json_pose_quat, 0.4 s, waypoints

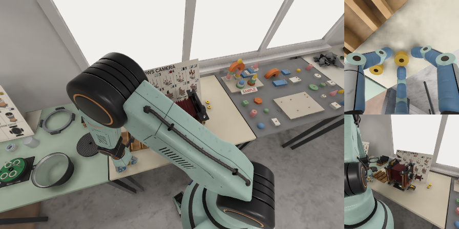R 326 290 15, 0 1 -100, -99 -12 0, 38, tips 0 -27 147, 24 13 146, -23 13 146. Base. Camera 33 177 771, 50 -26 -83, -46 -89 0
{"arm": {"position": [0.326, 0.290, 0.015], "rotation": [0.003, -0.750, 0.662, 0.002], "gripper": 0.038, "thumb": [0.000, -0.027, 0.147], "index": [0.024, 0.013, 0.146], "middle": [-0.023, 0.013, 0.146]}, "base": [0.000, 0.000, 0.000]}

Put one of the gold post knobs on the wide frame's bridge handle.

{"arm": {"gripper": 0.024, "thumb": [0.000, -0.019, 0.147], "index": [0.018, 0.010, 0.146], "middle": [-0.017, 0.010, 0.147]}}
